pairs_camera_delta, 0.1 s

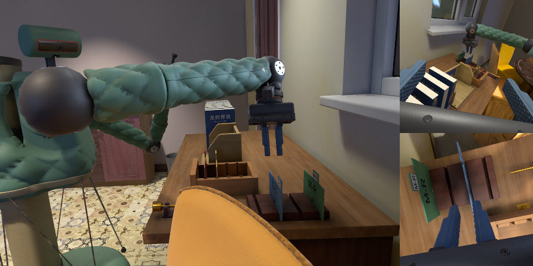R 187 46 676, 4 99 -15, -100 4 6, 19. L -92 -307 1318, 44 23 -87, -90 12 -43, 110. Base. Camera 337, -7 -98 -21

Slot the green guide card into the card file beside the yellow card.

R: position x=+45 y=+8 z=-34 rotation rx=-0.8 ry=+0.1 rz=-0.4 | L: position x=+0 y=+0 z=+0 rotation rx=-0.1 ry=+0.0 rz=-0.1 | base forward=+0 left=+0 turn_left=+0.0
